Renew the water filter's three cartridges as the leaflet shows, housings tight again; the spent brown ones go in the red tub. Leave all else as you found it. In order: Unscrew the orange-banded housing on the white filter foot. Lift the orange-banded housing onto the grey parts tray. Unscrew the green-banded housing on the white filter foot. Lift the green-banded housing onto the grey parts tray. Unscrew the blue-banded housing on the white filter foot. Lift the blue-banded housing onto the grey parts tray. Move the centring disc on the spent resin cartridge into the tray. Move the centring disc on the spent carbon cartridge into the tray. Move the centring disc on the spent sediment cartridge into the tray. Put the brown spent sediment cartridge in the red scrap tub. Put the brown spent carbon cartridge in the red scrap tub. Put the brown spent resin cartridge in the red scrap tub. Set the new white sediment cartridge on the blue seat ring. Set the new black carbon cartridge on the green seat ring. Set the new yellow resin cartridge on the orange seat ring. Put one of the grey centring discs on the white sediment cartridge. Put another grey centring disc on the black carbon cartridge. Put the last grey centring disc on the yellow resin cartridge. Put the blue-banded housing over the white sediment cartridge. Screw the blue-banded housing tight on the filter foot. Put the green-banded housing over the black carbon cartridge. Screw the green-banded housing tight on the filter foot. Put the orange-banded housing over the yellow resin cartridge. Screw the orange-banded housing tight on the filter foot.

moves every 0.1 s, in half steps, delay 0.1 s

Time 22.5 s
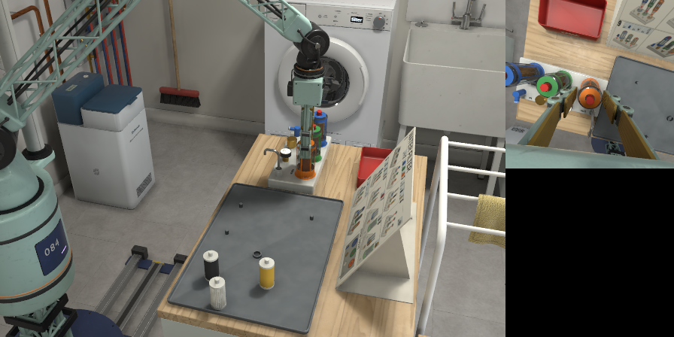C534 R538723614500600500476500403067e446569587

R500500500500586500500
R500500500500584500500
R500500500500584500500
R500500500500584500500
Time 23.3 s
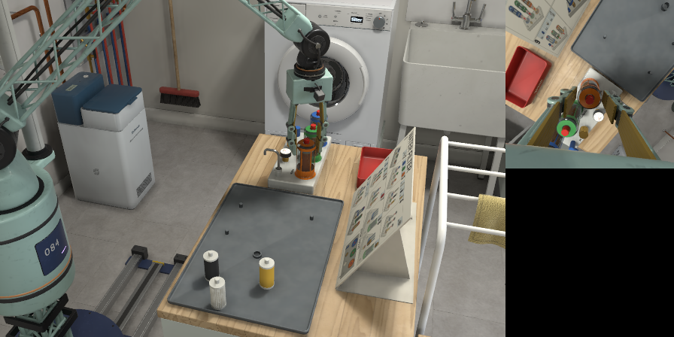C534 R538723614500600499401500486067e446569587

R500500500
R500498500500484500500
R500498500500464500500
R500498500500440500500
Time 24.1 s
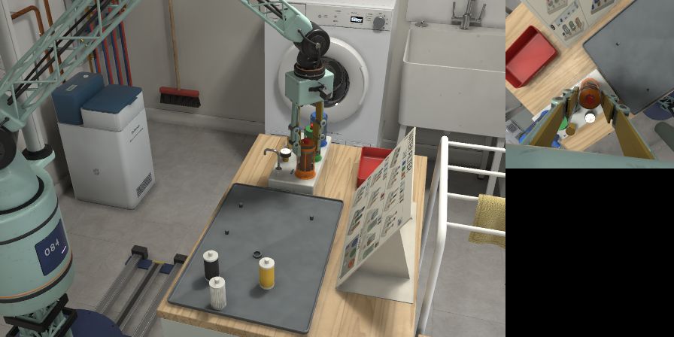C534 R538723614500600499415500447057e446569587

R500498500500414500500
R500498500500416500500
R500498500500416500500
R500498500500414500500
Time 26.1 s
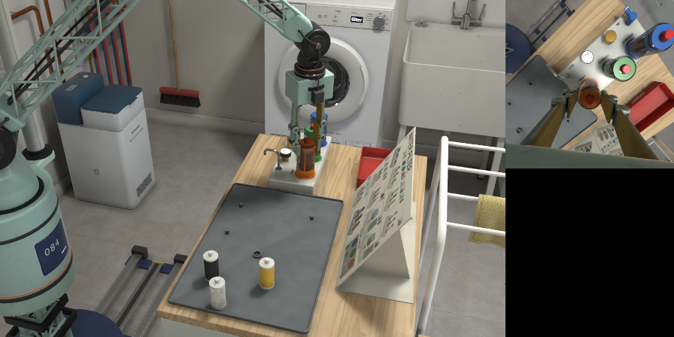C534 R538723614500600500588500548057e446569587

R500498500500414500500
R500498500500414500500
R500498500499418498500
R500498500499432498500
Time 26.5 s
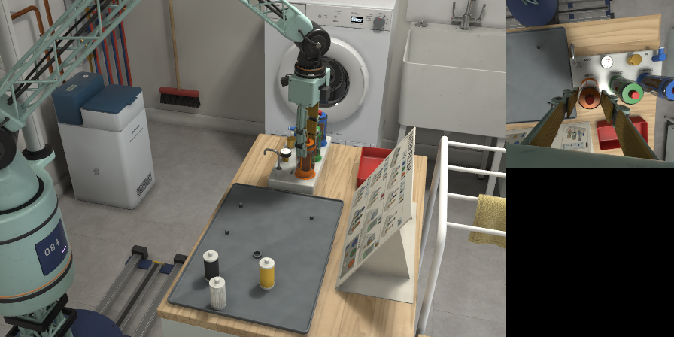C534 R538723614499600500543500590057e446569587

R500498500500450500500
R500498500500474500500
hold
hold
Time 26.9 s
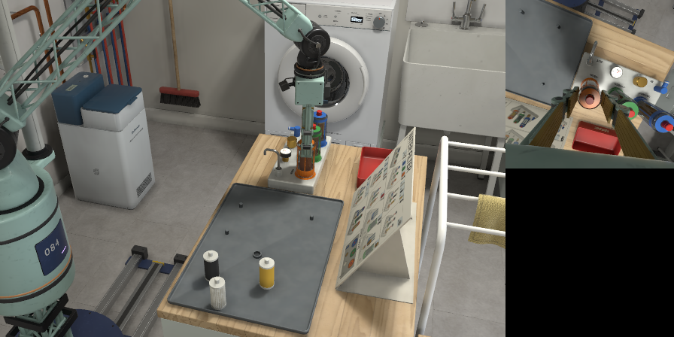C534 R538723614500600500507500600057e446569587

R500498500500500500511
R500498500500504500500
R500498500500520500500
R500500500500538500500
R500502500500558500500
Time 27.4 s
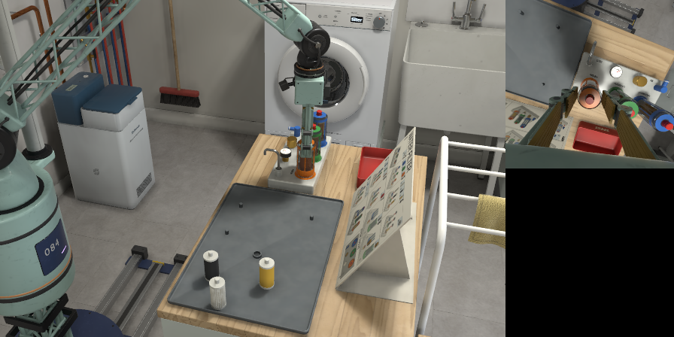C534 R538722614500600500512500599068e446569587

R500502500500574500500
R500500500500584500500
R500500500500586500500
R500500500500586500500
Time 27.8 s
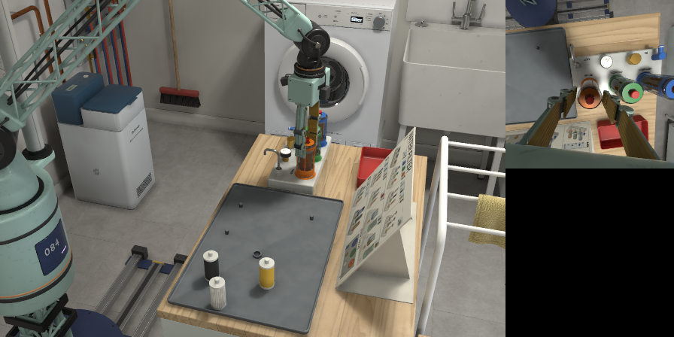C534 R538723614500600500558500582068e446569587

R500500500500584500500
R500500500500584500500
R500500500500584500500
R500500500500584500500
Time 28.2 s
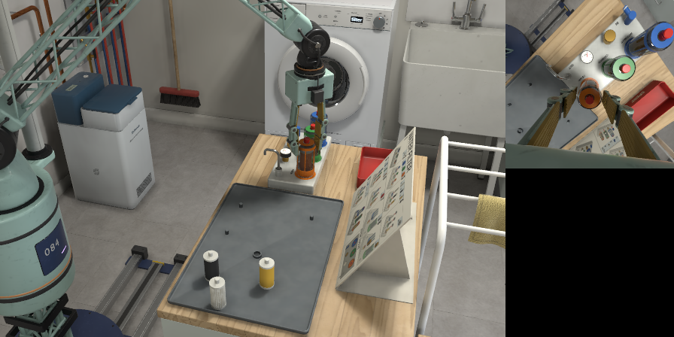C534 R538723614500600500594500533068e446569587

R500500500500584500500
R500500500500586500500
R500500500500586500500
R500500500502584499500
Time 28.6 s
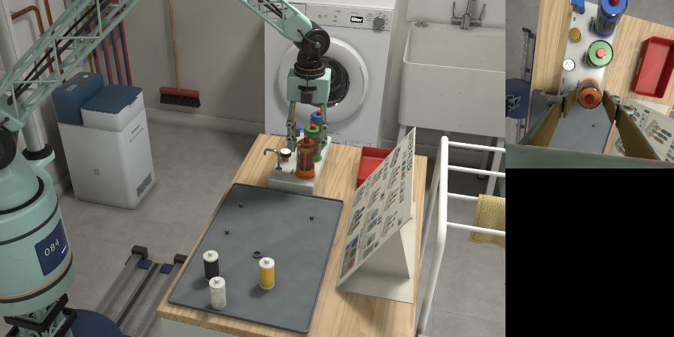C534 R538723614500600500596500473068e446569587

R500500500502584499500
R500498500500584500500
R500500500501584502500
R500500500501584502500
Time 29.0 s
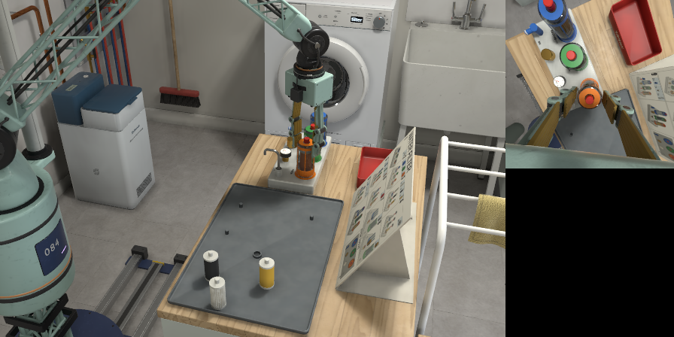C534 R538723614501600500563500422068e446569587

R499500498500586500500
R500500500500584500500
R500500500500584500500
R500500500500584500500
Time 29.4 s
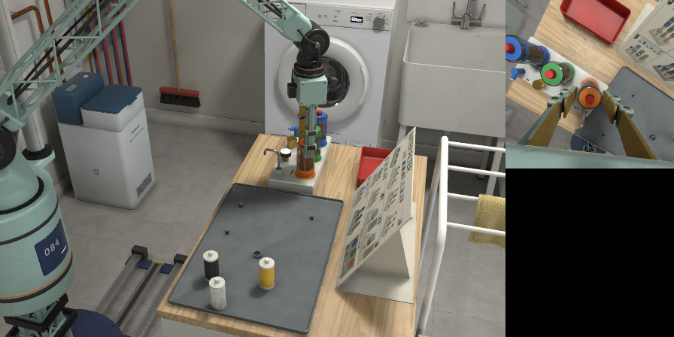C534 R538722614500600500506500400068e446569587

R498500501500586500500
R500500500500584500500
R502502499500584500500
R500500500500584500500
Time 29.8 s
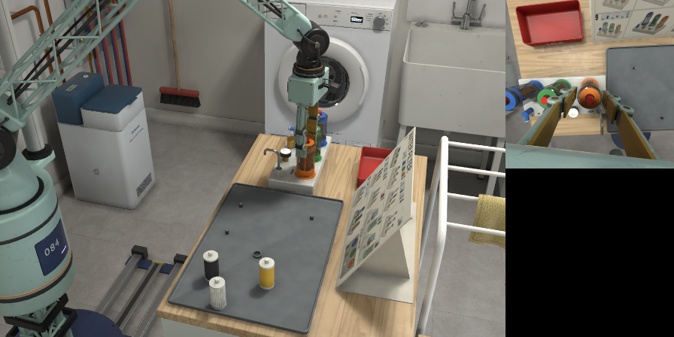C534 R538723614500600500447500415068e446569587

R500498500500586500500
R500500500500586500500
R500500500500582500500
R500500500500566500500
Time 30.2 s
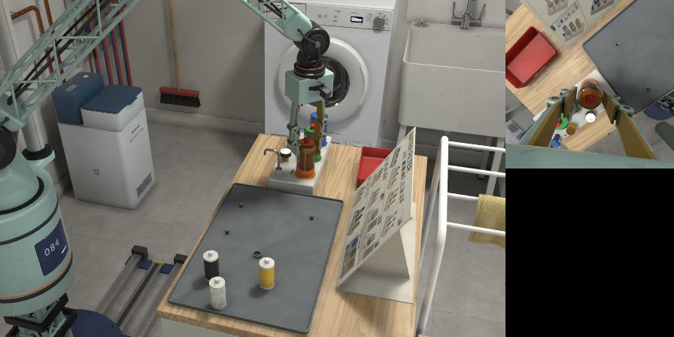C534 R538723614500600499408500461068e446569587

R500500500502548499480
R500500500502528499500
R500500500500508500500
R500500500500484500500
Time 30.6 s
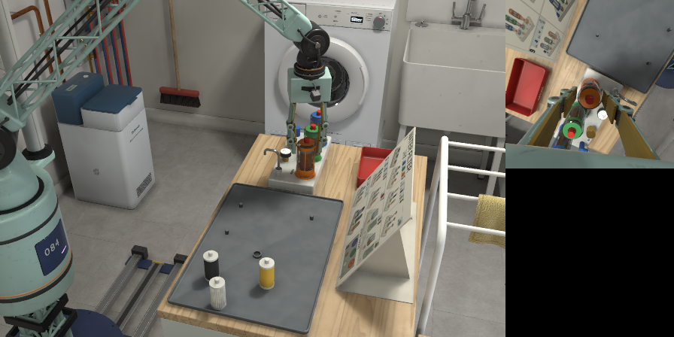C534 R538723614500600500400500498063e446569587

R501500502500464500500
R501500502500442500500
R501498502500424500500
R500498500500414500500
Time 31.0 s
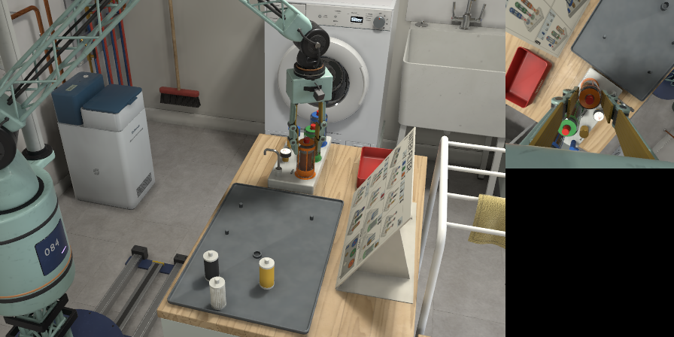C534 R538723614500600500403500476057e446569587

R500498500500412500500
R500498500500414500500
R500498500500416500500
R500498500500416500500
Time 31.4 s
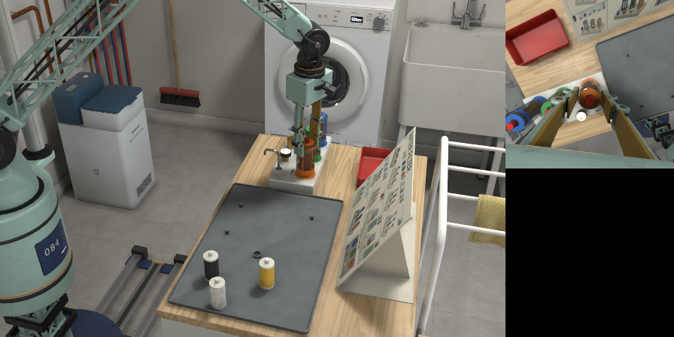C534 R538722614500600500436500424057e446569587

R500498500500414500500
R500498500499414498500
R500498500499416498500
R500498500500416500500
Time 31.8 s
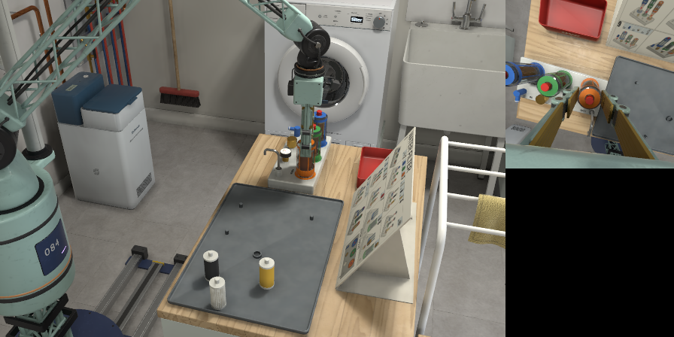C534 R538722614500600500492500400057e446569587

R500498500500414500500
R500498500500414500500
R500496500500414500500
R500496500499414498500
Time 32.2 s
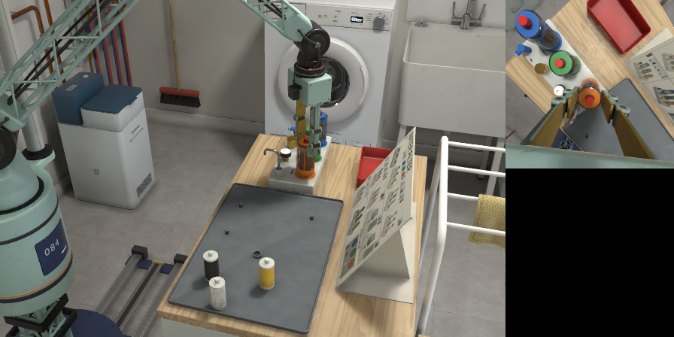C534 R538722614500600501551500414057e446569587

R500496500499416498500
R500496500499416498500
R500496500499414498500
R500496500499414498500
